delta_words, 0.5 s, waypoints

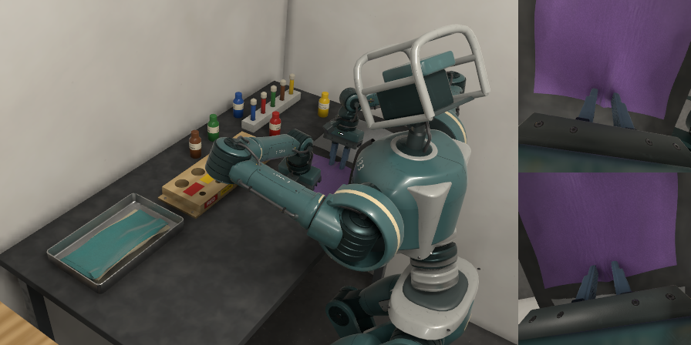R 280 1016 1474, -11 98 -16, -82 0 57, 26. L 157 1016 1301, 12 98 18, 82 0 -57, 26. Base. Camera 1031, 2 58 81, 100 -4 0

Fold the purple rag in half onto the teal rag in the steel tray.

R right 1 down 3 near 1 tipaway 0 close 7 L down 3 tipaway 0 close 7 B500500500
